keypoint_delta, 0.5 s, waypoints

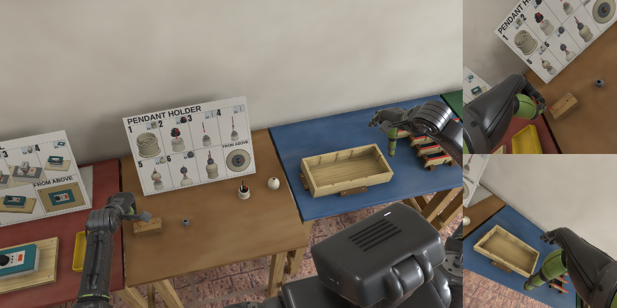R 409 847 678, 0 100 0, -22 0 98, 96, tips 15 -12 123, 21 106 124, 4 106 125, -13 107 122, -28 104 102. L -354 1013 529, -1 100 7, 5 7 -100, 0, tips 15 -38 124, 17 -53 126, 7 -44 69, -10 -41 61, -22 -40 56. Base. Camera 1137, -4 80 60, 100 4 0

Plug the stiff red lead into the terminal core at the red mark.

R500500500500500500500500500 L576442512503500498503500498t500496499i501504498m500500500r500500500l500500500 B500500500
